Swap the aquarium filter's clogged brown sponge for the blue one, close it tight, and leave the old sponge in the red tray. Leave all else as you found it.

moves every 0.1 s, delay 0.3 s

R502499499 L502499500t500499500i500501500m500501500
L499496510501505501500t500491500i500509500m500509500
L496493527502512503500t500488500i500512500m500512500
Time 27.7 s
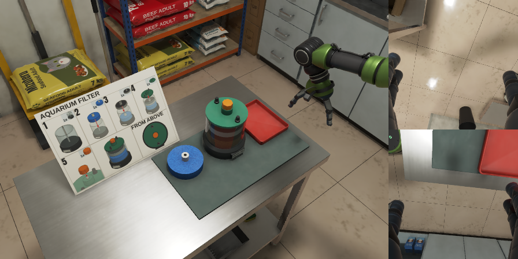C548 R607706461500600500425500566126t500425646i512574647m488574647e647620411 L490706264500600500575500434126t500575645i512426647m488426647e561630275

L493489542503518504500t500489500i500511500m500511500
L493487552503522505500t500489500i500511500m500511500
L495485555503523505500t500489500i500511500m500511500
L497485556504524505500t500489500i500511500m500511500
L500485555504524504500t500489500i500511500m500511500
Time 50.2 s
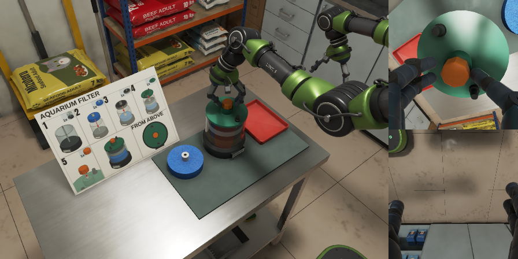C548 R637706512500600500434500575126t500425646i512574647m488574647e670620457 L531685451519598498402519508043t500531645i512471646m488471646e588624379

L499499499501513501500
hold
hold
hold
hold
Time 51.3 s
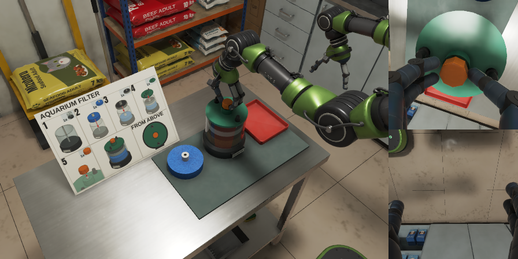C548 R637706512500600500434500575126t500425646i512574647m488574647e670620457 L530685451513598488428517567032t500526645i512477646m488477646e588627375

L501500498500462500500t500487495i500506497m500506497
L501499498500448500500
L501499497500438500500t500486496i500508498m500508498
L501499497500434501500
L502498497500432501500
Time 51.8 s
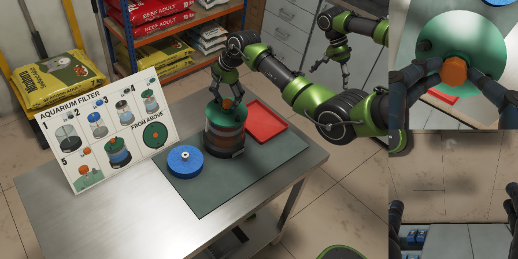C548 R637706512500600500434500575126t500425646i512574647m488574647e670621457 L530685451516598492412518545029t500525645i512479646m488479646e588627376

L502498498499431501500t500487497
L502499498499431500500
L502499498499431500500
L502499498499432500500
L502499498499432500500
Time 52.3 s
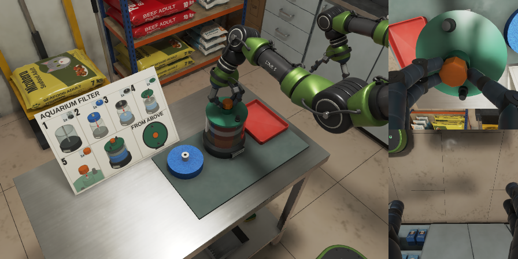C548 R637706512500600500434500575126t500425646i512574647m488574647e670621457 L530685450516598508411518459029t500525645i512479646m488479646e587622381

L502499499499432500500
L502499499499435500500
L502498499499452500500
hold
L501499499500488499500
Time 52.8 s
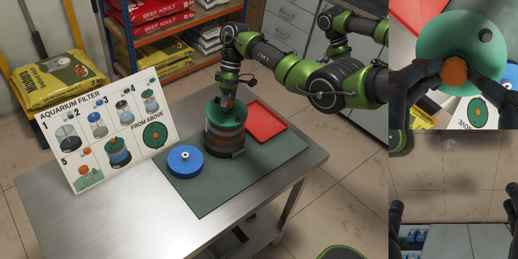C548 R637706512500600500434500575126t500425646i512574647m488574647e670620457 L530685450503598518480518404028t500525645i512479646m488480646e582613387

hold
hold
hold
Lt500490497i500506498m500505498
L501499499501503500500t500497499i500502499m500502499
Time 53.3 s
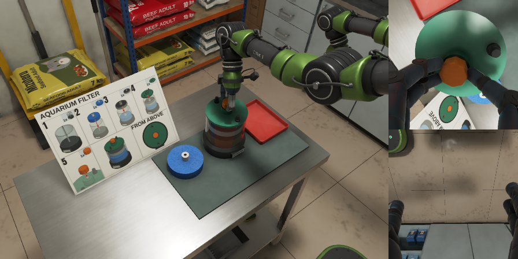C548 R637706512500600500434500575126t500425646i512574647m488574647e670620457 L530685450498599517512517402028t500525645i512479646m488480646e579609389

L501499499500509500500t500501500i500499500m500499500
L501499499500517500500t500502500i500498500m500498500
L500499499501534500500t500503500i500497500m500496500
L500499499501550500500t500504500i500495500m500495500
L500499498500562500500t500504500i500494500m500494500
L501499498500567501500i500495500
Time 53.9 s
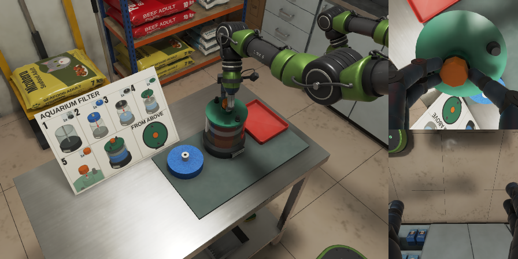C548 R637706512500600500434500575126t500425646i512574647m488574647e670620457 L530685451499599517505517402032t500527645i512478646m488478646e580609389

L501498497500569501500t500500501
L500498498500570501500t500499500m500498500
L500499498500570501500m500499501
L499499498500571501500
L500500498500570501500
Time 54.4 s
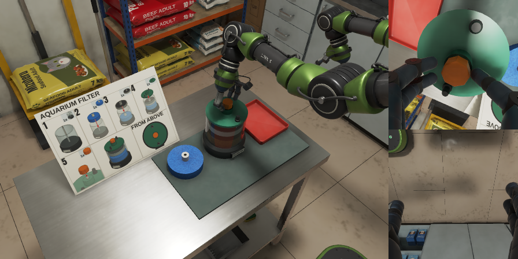C548 R637706512500600500434500575126t500425646i512574647m488574647e670621457 L531685451513598513434518427043t500532645i512472646m488472646e584617385

L500499498500570501500
L500499499501570501500
L500499499501567501500
L499499499501549501500
L499499499501528501500
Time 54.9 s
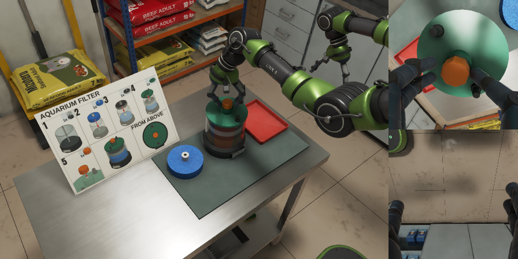C548 R637706512500600500434500575126t500425646i512574647m488574647e670620457 L531685451518598497403519514043t500530645i512471646m488471647e588625379

hold
hold
hold
hold
L500499498500499500500t500496500i500503500m500505499
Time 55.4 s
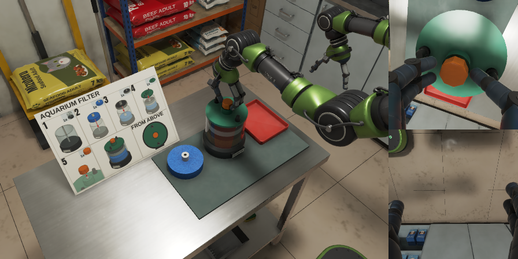C548 R637706512500600500434500575126t500425646i512574647m488574647e670620457 L531685451513598488428518568043t500530645i512471646m488471647e588627376

L500499499500498500500t500488500i500511500m500512499
L500499499500497500500m500512500
L501499499500495500500t500495500i500511500m500510500
L501499498500487500500t500497498i500500499m500500499
L501499498500477500500t500492496i500503498m500504497
L501500498500461500500t500486495i500506497m500507497
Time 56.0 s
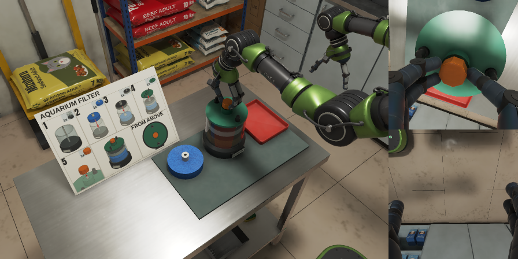C548 R637706512500600500434500575126t500425646i512574647m488574647e670620457 L530685451513598488428518567030t500524646i512478647m488478647e588627376

L501499498500448500500t500487496
L501498497500438500500t500486496i500507498m500508498
L501498497500434501500
L502498498500432501500
L502498498499431501500i500507498
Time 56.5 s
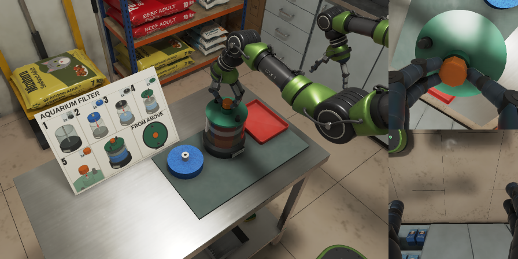C548 R637706513500600500434500575126t500425646i512574647m488574647e670620457 L530685451517598493409518537028t500524645i512478646m488479646e588626377

L502498498499431501500
L502498498499431500500
L502498499499431500500
L502498499499431500500
L503498499499431500500
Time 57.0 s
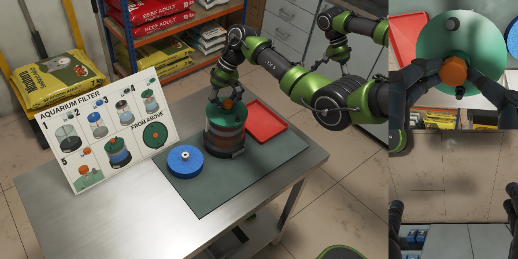C548 R637706512500600500434500575126t500425646i512574647m488574647e670621457 L530685450516598509415518450028t500524645i512478646m488479646e586621382

L503498499499431500500
L502498500499431500500
L502498500500431499500
L502498500500431499500
L502498500500431499500
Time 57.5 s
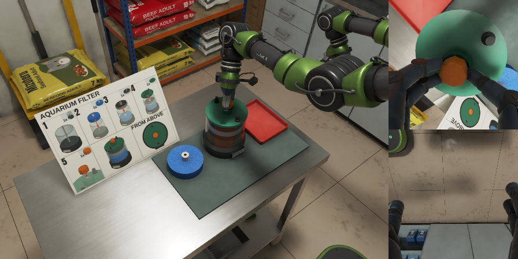C548 R637706512500600500434500575126t500425646i512574647m488574647e670620457 L530685450501598518491518402028t500524645i512479646m488480646e581611388

L502498500500431499500
L502498500500434499500
L502498499501452499500
L501498500501472499500
hold
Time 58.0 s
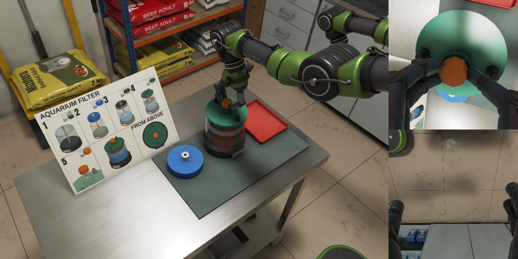C548 R637706512500600500434500575126t500425646i512574647m488574647e670620457 L530685451486598511573518434028t500524645i512479646m488480646e576606389

hold
L500498500
hold
Lt500490497i500505498m500506498
L500498500501501501500t500497499i500502499m500502499
